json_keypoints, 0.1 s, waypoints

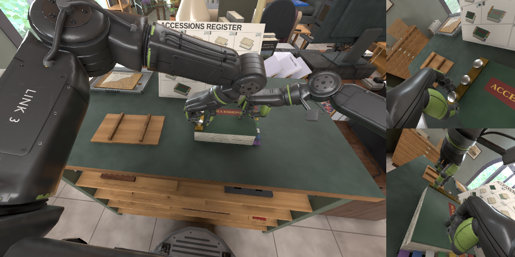R 496 -115 68, 7 35 -93, 19 91 36, 0, tips 21 44 80, 17 51 125, 6 44 75, -10 40 66, -20 34 61. L 447 26 83, 0 0 -100, -34 -94 0, 28, tips 15 -26 125, 24 -68 125, 7 -69 125, -10 -40 66, -22 -39 60. Base. Head 7 49. Camera 98 8 441, 65 8 -75, 12 -99 0
{"right": {"points": [487.5, -157.2, 180.6, 494.3, -124.6, 64.9, 498.1, -106.3, 72.0], "thumb": [21.1, 44.1, 80.2], "index": [16.7, 50.6, 125.3], "middle": [6.0, 43.6, 74.6], "ring": [-10.3, 39.9, 65.9], "little": [-20.5, 34.3, 60.8]}, "left": {"points": [446.9, 25.9, 203.4, 438.7, 3.9, 83.4, 455.0, 48.6, 83.5], "thumb": [15.1, -25.8, 124.6], "index": [23.7, -68.1, 125.1], "middle": [6.6, -68.5, 125.4], "ring": [-10.1, -40.4, 66.0], "little": [-21.6, -39.1, 59.6]}, "base": [0.0, 0.0, 0.000], "head": [0.120, 0.852]}

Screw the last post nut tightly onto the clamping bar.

{"right": {"points": [486.8, -157.3, 170.9, 492.9, -126.4, 54.7, 497.0, -108.0, 61.5], "thumb": [21.0, 43.9, 79.9], "index": [17.3, 48.7, 124.6], "middle": [5.8, 43.1, 74.0], "ring": [-10.1, 40.1, 66.3], "little": [-20.2, 34.2, 60.8]}, "left": {"points": [447.5, 24.9, 203.1, 438.7, 3.5, 83.0, 455.3, 47.7, 83.2], "thumb": [14.4, -25.5, 124.6], "index": [24.2, -67.6, 125.8], "middle": [6.7, -69.0, 125.2], "ring": [-10.2, -40.4, 66.1], "little": [-21.1, -39.4, 58.7]}, "base": [0.0, 0.1, 0.000], "head": [0.117, 0.850]}
